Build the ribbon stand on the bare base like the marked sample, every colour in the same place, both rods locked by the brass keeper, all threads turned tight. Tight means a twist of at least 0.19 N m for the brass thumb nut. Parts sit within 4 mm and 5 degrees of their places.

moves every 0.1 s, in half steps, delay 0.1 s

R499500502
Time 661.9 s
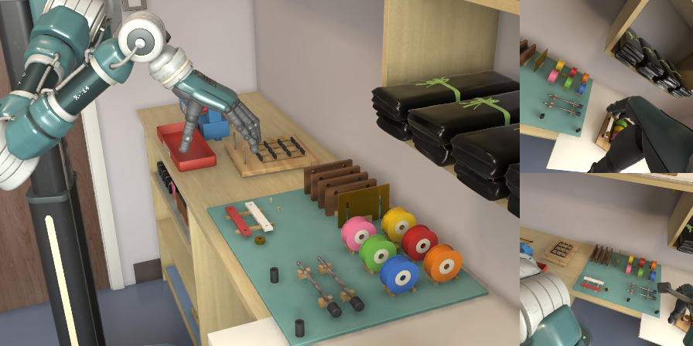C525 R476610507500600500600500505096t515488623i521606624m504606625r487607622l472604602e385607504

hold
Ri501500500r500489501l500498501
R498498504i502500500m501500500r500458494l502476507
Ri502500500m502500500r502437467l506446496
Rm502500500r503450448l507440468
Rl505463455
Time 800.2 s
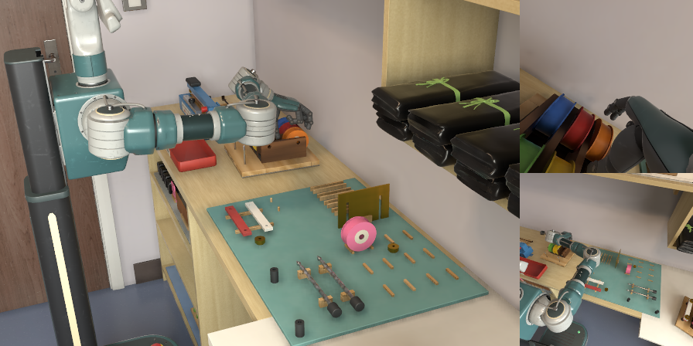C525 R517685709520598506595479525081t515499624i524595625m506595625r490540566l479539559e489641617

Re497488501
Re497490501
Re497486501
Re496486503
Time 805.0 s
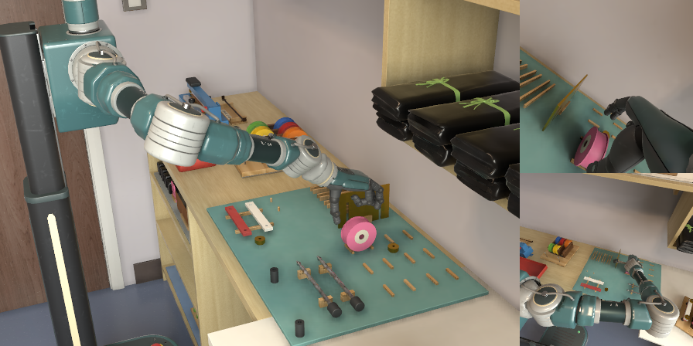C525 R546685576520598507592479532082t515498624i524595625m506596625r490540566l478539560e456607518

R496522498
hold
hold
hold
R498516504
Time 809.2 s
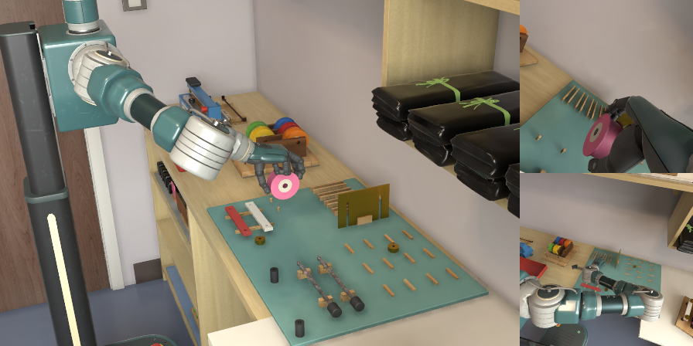C525 R505683620531595508590468529071t515504624i524589625m506590625r490543556l478541551e466618527

R484490602e563540597
R488490604503500495500e557532605
R488490604504502493500e547532607
R488490604501502494500e537534608
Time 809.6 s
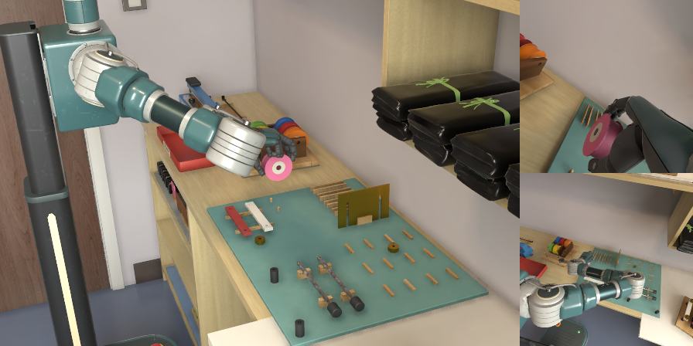C525 R502681643535593509589464527071t515504624i524589625m506590625r490543556l478541551e480628549

R487490605501502494500e529530611
R487490605501502494500e521526609
R486488603501500494500e513518607
R486490603501500494500e505516606
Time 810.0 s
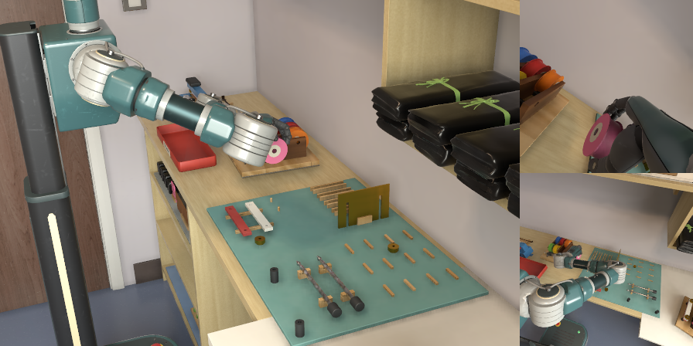C525 R500679666539592509588460525071t515504624i524589625m506590625r490543556l478541551e487635574

R488488604504502493500e498512606
R487490605503502495500e491508605
R487488601503502495500e488504599
R487490597503500495500e482502592
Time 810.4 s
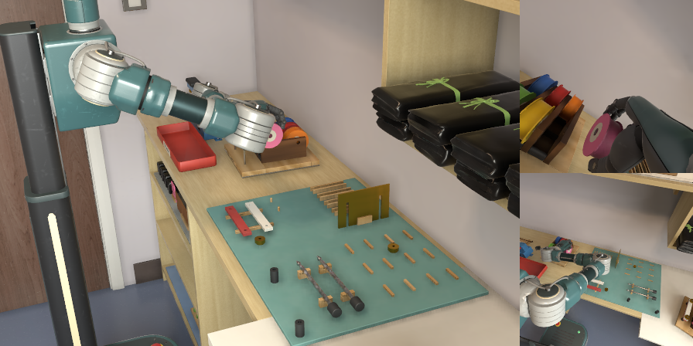C525 R498676688543590510587456524071t515504624i524589625m506590625r490543556l478541551e486637598

R490494578503500495500
R493502553
R495506527501500498500
R497502510
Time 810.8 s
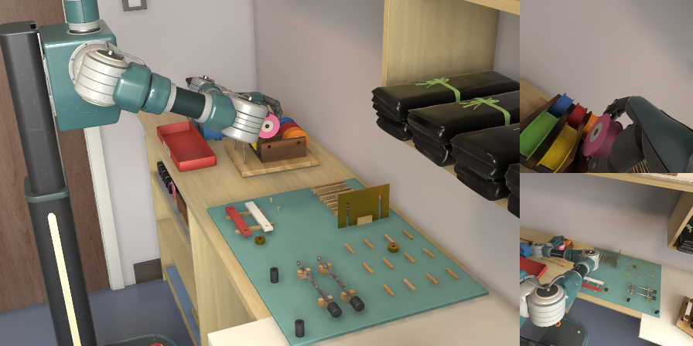C525 R496676703545588511585453523071t515504624i524589625m506590625r490543556l478541551e482638614

R497500501
hold
hold
R498502499
R498506499
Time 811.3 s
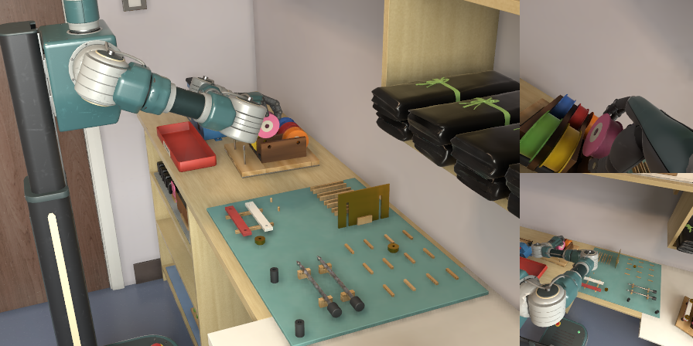C525 R496676704546588511585453523071t515504624i524589625m506590625r490543556l478541551e482638615

R499510497498500499500
R499510497
R498510499
R497510501
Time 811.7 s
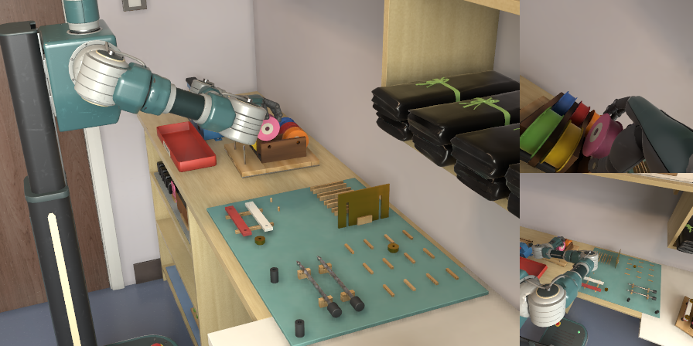C525 R496678703546588510585453523071t515504624i524589625m506590625r490543556l478541551e481639614

R497510501
R497510501
R497510501
R497510501
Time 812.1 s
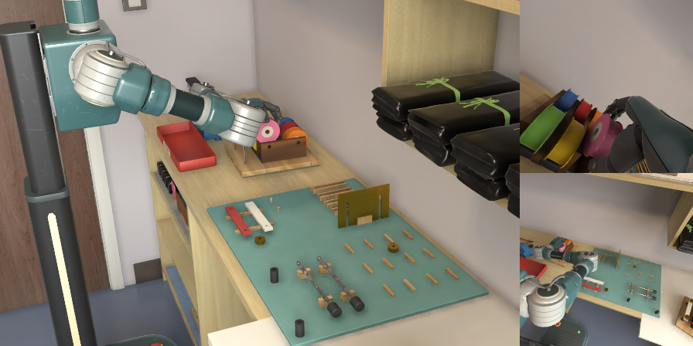C525 R496681703546588510585453523071t515504624i524589625m506590625r490543556l478541551e481641614

R498512499
R498512499e500498500
R500510500
R499508502
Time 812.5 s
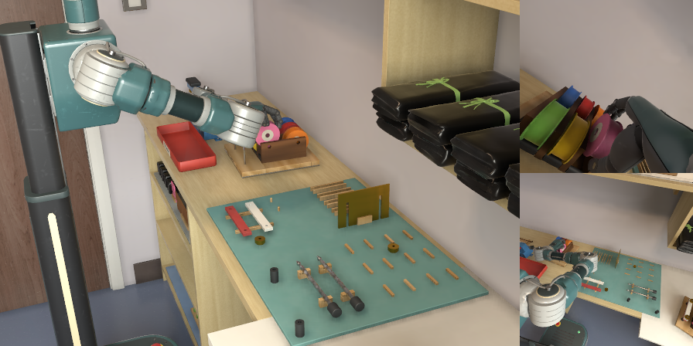C525 R496684703546588510585453523071t515504624i524589625m506590625r490543556l478541551e480641614

R497510501
R497510501
R497510501
R497510501
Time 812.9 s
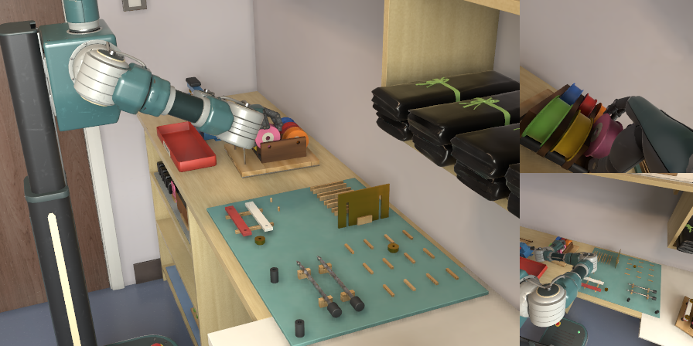C525 R496686703546588510585453523071t515504624i524589625m506590625r490543556l478541551e480642615

R497510501
R498510499
R498512499
R498512499
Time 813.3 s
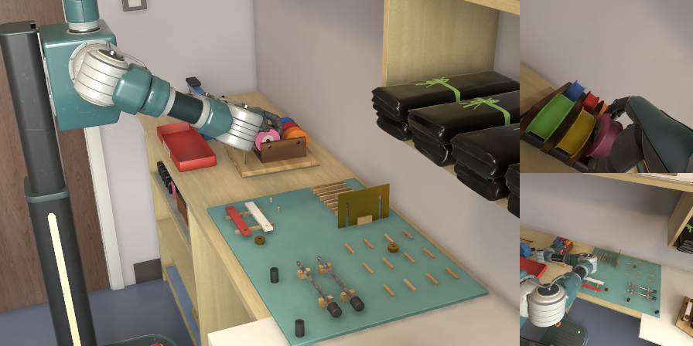C525 R496688703546588510585453523071t515504624i524589625m506590625r490543556l478541551e479643614

R497510501
R497510501
R497510501
R497510501
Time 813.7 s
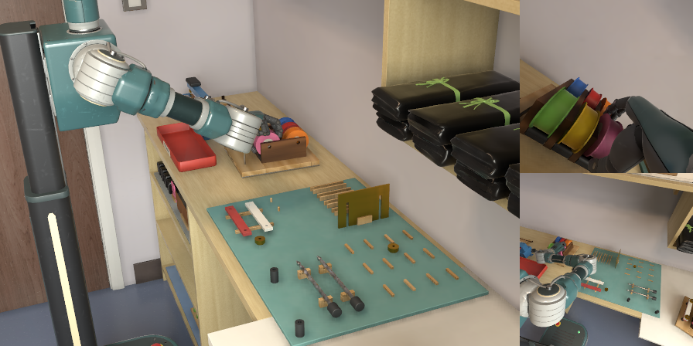C525 R496691703546588510585453523071t515504624i524589625m506590625r490543556l478541551e478645614

R497508501
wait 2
R498500499t501509500i499495500m500496500
Rt500503500i500498500m500499500
Rt500499500i500501500m500501500
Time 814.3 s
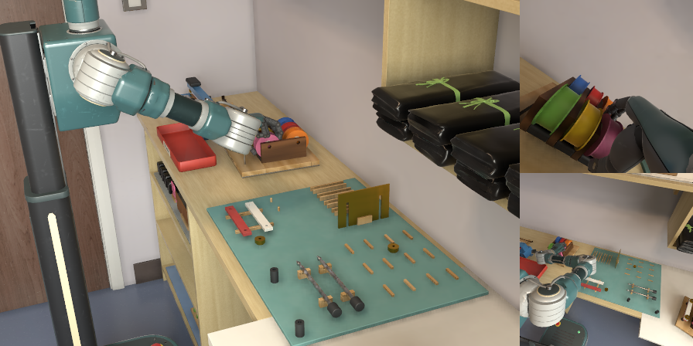C525 R496692703546588510585453523071t515504624i524590625m506590625r490543556l478541551e478645614

Rt500499500i500501500m500501500
Rt500498500i500502500m500502500
Rt500498500i500502500m500502500
Rt500497500i500503500m500504500
Ri500503500m500502500r500499502l500499502
Rr500498506l501498505
Rr500499504l500499504
R497498501r500497504l501498503
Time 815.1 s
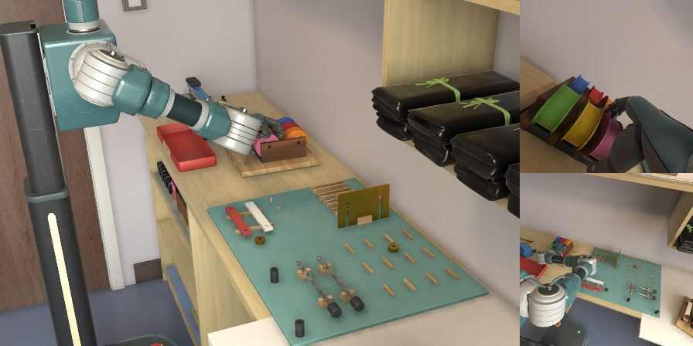C525 R496693703546588510585453523081t515499624i524595625m506595625r490542558l478540553e478645614

R491484500r500498504l500499504
R483470498e508486502
R482464495l500501503e510484503
R484466496r500500502e508488502
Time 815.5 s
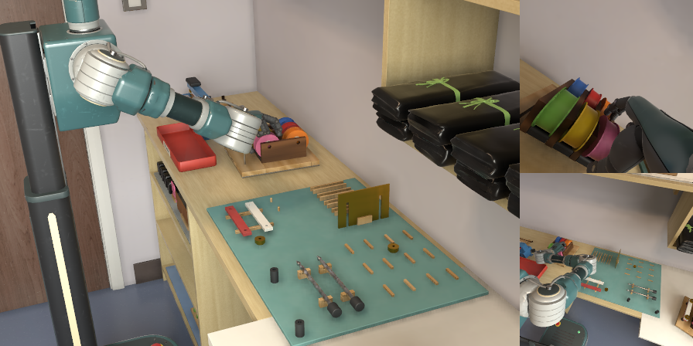C525 R495689703546588510585453523081t515499624i524595625m506595625r490539564l478538558e479644615

R490478497
Rr500501501
Rr500501501
hold
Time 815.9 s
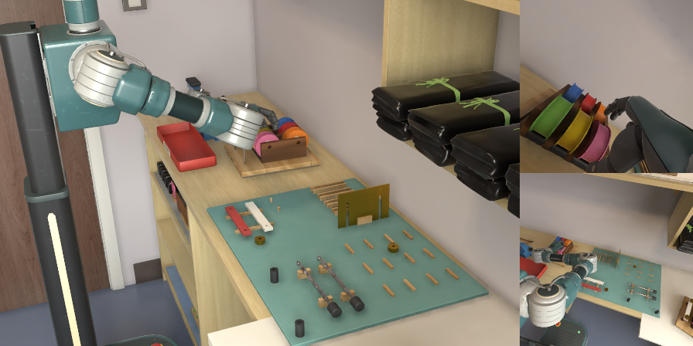C525 R493685702546588510585453523081t515499624i524595625m506595625r490540565l478539559e480643615

hold
Rt500499500i499501500m500496499
Rt500496500i496505500m499478493
Rt500492500i494508500m499456473
Rt500491499i493508499m500457457
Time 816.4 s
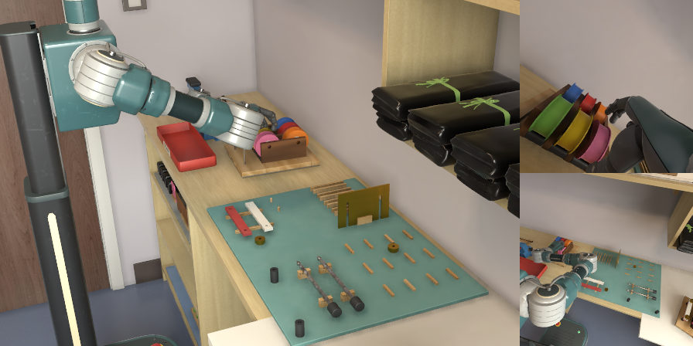C525 R493685702546588510585453523078t515496624i521599625m505579621r490540566l478539559e480643615

Ri495505499m502475463
Rt500497499
Rm500498493
Rm500500495
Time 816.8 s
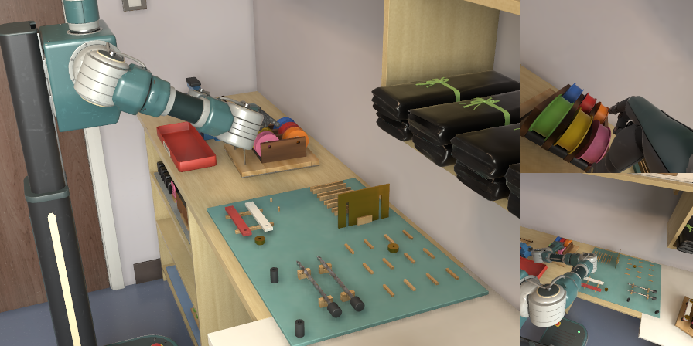C525 R493685702546588510585453523070t515488623i515604624m506543579r490540566l478539559e480643615

hold
R499490497t500510501i500495501
R500472491t500516501i500490501
R506468471499500502500t500515498i500488500
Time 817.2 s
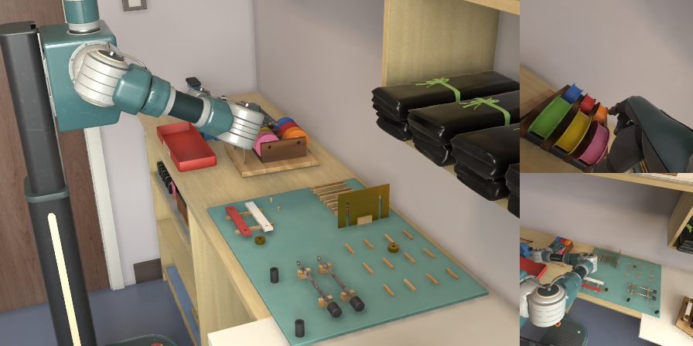C525 R493683702546588510585453523063t515494624i515599626m506544575r490540566l478539559e480642614

R514482437498500508500t500512492e525486437
R519498409497498510500t500513484i499491490e526488408
R524504395497498510500t500510486i500488483e523488393
R522508395496500512500t501510490i501490484e516486389
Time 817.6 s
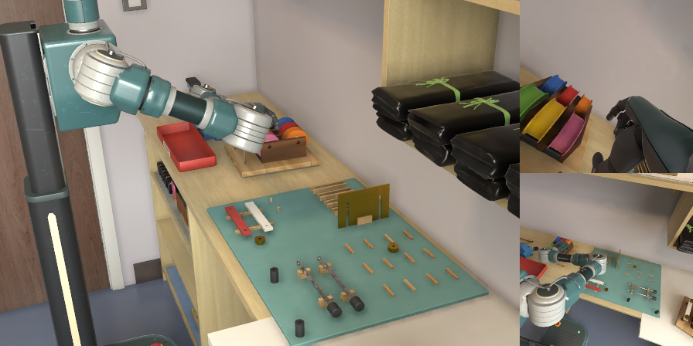C525 R496680687541591510587458525035t516513613i515584620m506544575r490540566l478539559e485640602

R524510395496500512500t501511496i501491491e508482387
R523510397496498512500t501511499i501490498e500478386
R523510397496498512500t501509500i502488500e494472385
R523510397496500512500t500497500i500500499m500500499e484472386
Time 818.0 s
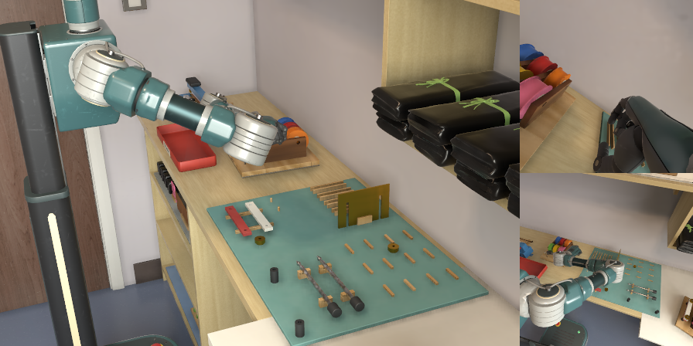C525 R502683664533594508590466526016t517526607i517571608m506544575r490540566l478539559e487636577

R523510397495500511500t499493500i500499500e476468389
R523510397495498511500t500498500i500497500e468462390
R523510397496498512500t500503500e460458392
R523510397496500512500t501504500e453458398
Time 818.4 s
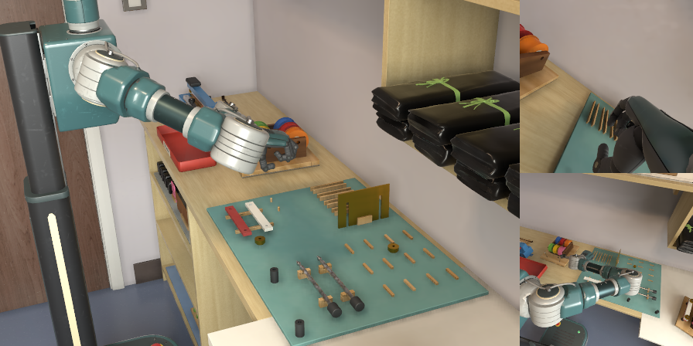C525 R507685641525597505593475528016t517523607i517567608m506544574r490540566l478539559e482629553

R523508397496500512500t501505500m500500501e447458406
R525508398496498512500i500499500e441456412
R525510398497498510500t500502500e437460421
R523510397497500510500t500500499i501497499m500500499r500500499e438460433
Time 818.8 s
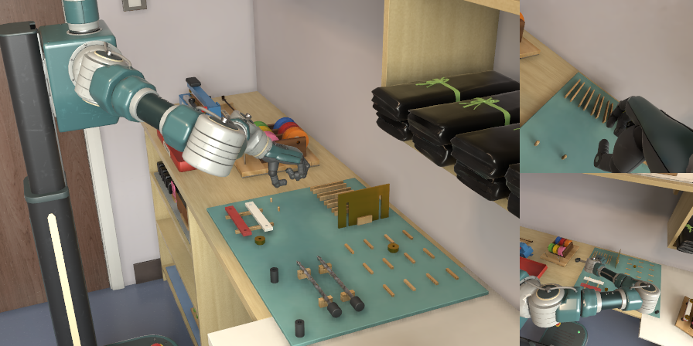C525 R512687620517598503594483529011t518528607i517565608m506543574r490540566l478539559e471620532

R523510397496500512500i500499500m500501500r499500500
R523510397496498512500t500501499i500499499m500501500
R523510397496498512500t500501500i500501500m500500501
R523508397496498512500
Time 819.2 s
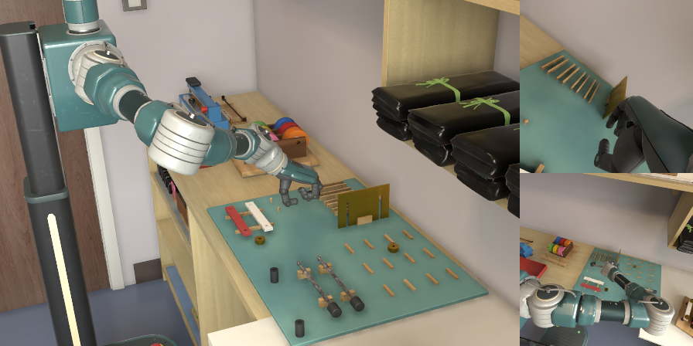C525 R517689597509600501595491530010t517529606i518564607m506544574r490540566l478539559e458612519

R525508398496500512500
R525510398496500512500
R525510398497498510500
R523510397497498510500
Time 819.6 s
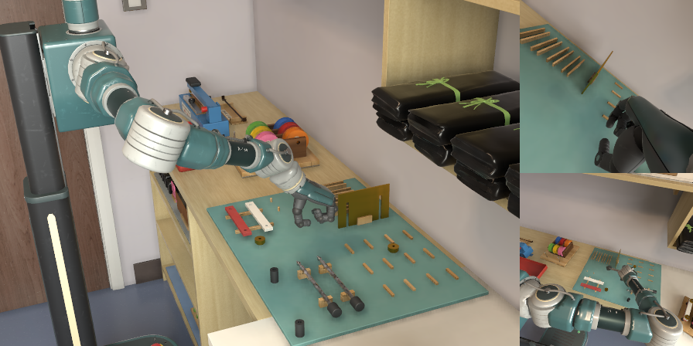C525 R522692574500600499595501531009t517530606i518564607m506544575r490540566l478539559e448607513

R523510397495498511500
R523510397495498511500
R523510397496498512500
R521512401496498512500
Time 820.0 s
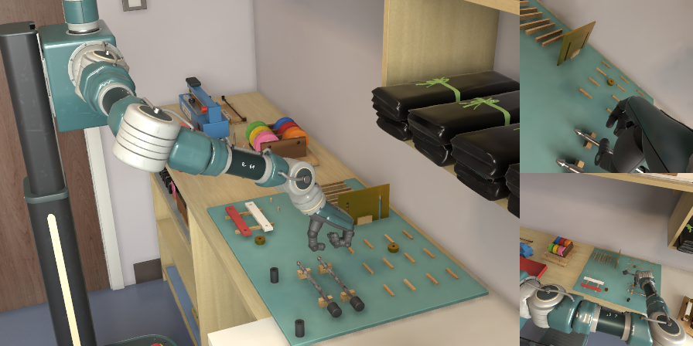C525 R529694548491600496594510532009t517530606i518564607m506544575r490540566l478539559e444605511

R519518409497498510500
R516524429498498508500
R507532463
R501528489497500501500
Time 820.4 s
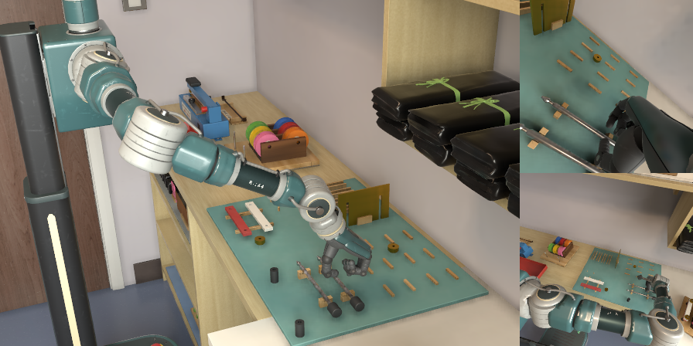C525 R533699530484599495593517532009t517530606i518564607m506544575r490540566l478539559e447607512

R496514498
hold
R496498503
hold
hold
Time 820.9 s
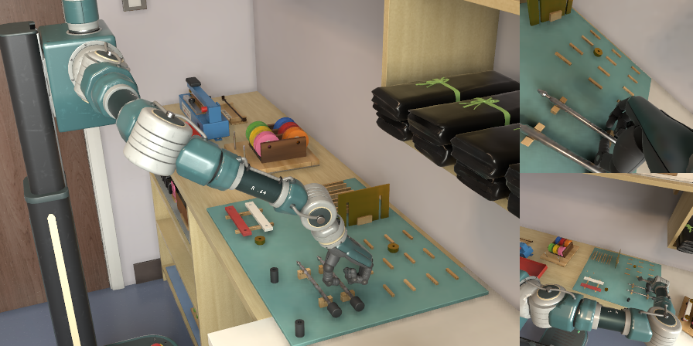C525 R533702529484598493593518532009t517530606i518564607m506544575r490540566l478539559e449608513

hold
R496496504
hold
hold
R498498504
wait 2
R500506500
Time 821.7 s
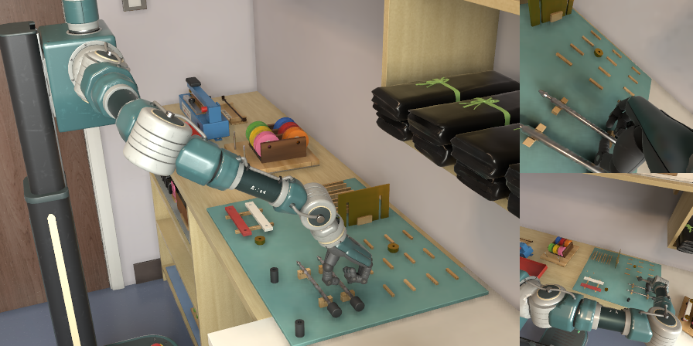C525 R533702530484598493593518532009t517530606i518564607m506544575r490540566l478539559e448608513

R500516500501500498500
R500520500e514504507
R499518502
R499508502
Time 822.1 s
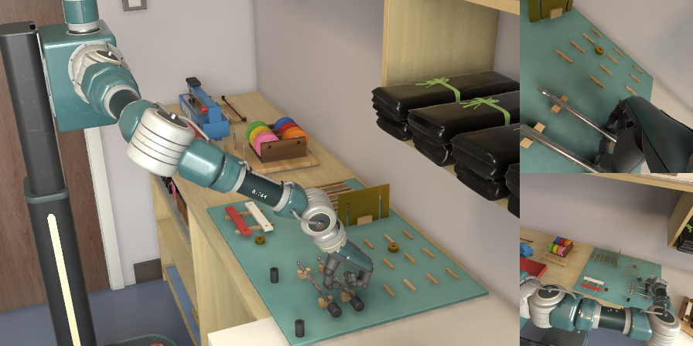C525 R533705529484599494593517532009t517530606i518564607m506544575r490540566l478539559e450609514

hold
hold
Rt500502500i500498500
R498498504t500505500i500496500
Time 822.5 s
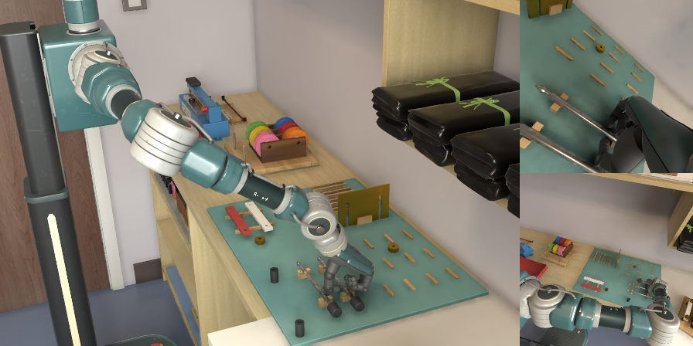C525 R533707529484599494593517532009t517530606i518564607m506544575r490540566l478539559e451609514

Ri500496500
Ri500495500
Ri500495500
Rt500497500i500495500
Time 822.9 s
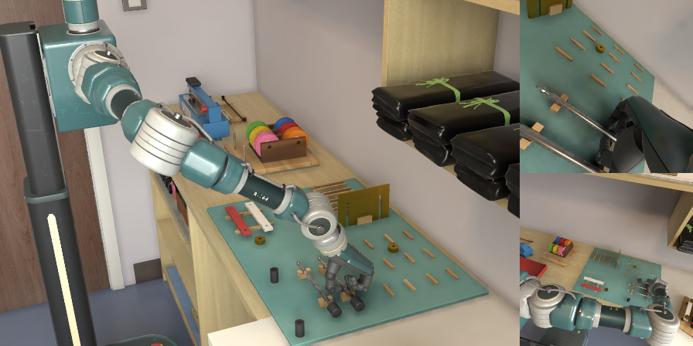C525 R533707529484599494593517532003t517534606i518561608m506543575r490540566l478539559e451609514

Rt500496500i501495500
Rt500499500i500499500
Rt500503499i500499499m500500499r500500499l501500499
Rt500505499i500498498m500500497r500500497l501500497
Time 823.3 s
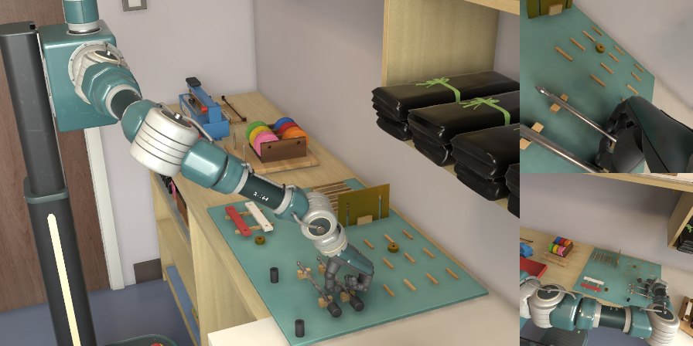C525 R533707529484599494593517532003t517531606i519555608m506543574r490540566l478539559e451609514

Rt501505498i501497498
Rm500500497r500500497
Ri501496499m500500497r500500497l500500498
Rt500503499m500500497l500500498
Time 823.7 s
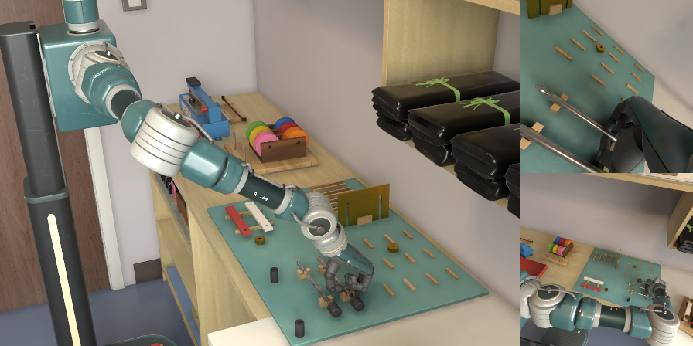C525 R533707529484599494593517532000t518534606i519556607m506544571r490540563l479539557e451609514

Ri500496498m500500497r500500497l501501498
R496496503m500500497l501501498
R496480504
R494462512m500500497r500501498l500501498
